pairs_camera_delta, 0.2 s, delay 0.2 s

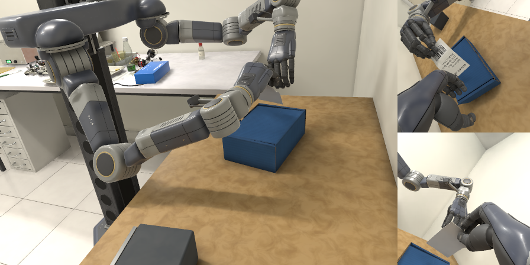R 166 -127 814, 54 9 84, 20 -98 -3, 0, tips 15 43 123, 20 54 125, 4 54 126, -12 50 121, -28 51 109. L 256 -165 944, 34 76 55, 47 -64 60, 48, tips 15 -15 125, 21 -78 126, 4 -78 126, -12 -78 122, -27 -81 110. Base. Camera 1246, -12 -88 -46

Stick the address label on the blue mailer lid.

R: position x=+0 y=+2 z=+1 thumb thumb_x=+2 thumb_y=+11 thumb_z=-4 index index_x=+0 index_y=-7 index_z=-3 middle middle_x=+0 middle_y=-3 middle_z=-1 little little_x=+0 little_y=+0 little_z=+0 | L: position x=+0 y=+0 z=+1 rotation rx=+0.1 ry=+0.0 rz=+0.0 thumb thumb_x=+0 thumb_y=+0 thumb_z=+0 index index_x=+0 index_y=+0 index_z=+0 middle middle_x=+0 middle_y=+0 middle_z=+0 ring ring_x=+0 ring_y=+0 ring_z=+0 little little_x=+0 little_y=+0 little_z=+0 | base forward=+0 left=+0 turn_left=+0.0
